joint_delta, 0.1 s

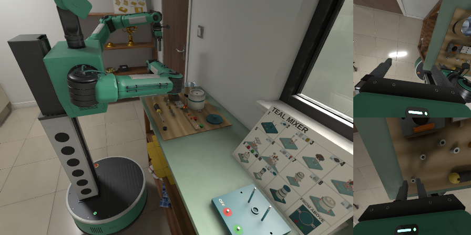R joints 82 -10 -93 85 82 -87 96, 447 209 57, -1 0 -100, -1 -100 0, 24. L joints 132 65 -119 95 108 -98 27, 553 459 313, 0 0 -100, 0 -100 0, 110. Torso joints 605. Base. Camera 183 -943 647, 30 77 -57, 94 -35 3

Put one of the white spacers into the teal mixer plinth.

R498500497502496502500500 B500500500
